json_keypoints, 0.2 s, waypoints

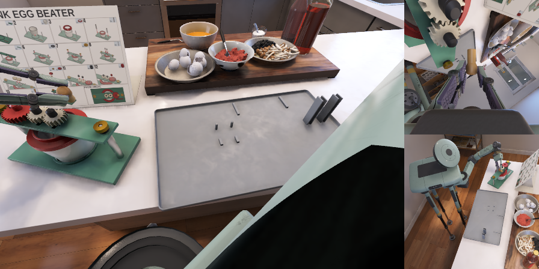R 629 -14 209, -16 -83 -53, 68 -48 55, 23. Base. Head -40 50. Camera 215 -49 428, 49 -41 -77, -64 -76 0
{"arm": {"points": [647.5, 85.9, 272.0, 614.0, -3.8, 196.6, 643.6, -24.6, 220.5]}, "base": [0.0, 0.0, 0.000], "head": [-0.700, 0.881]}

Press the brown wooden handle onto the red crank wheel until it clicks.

{"arm": {"points": [693.9, 134.8, 277.5, 666.7, 33.7, 217.9, 684.0, 26.8, 225.2]}, "base": [-0.3, 0.0, 0.000], "head": [-0.690, 0.879]}
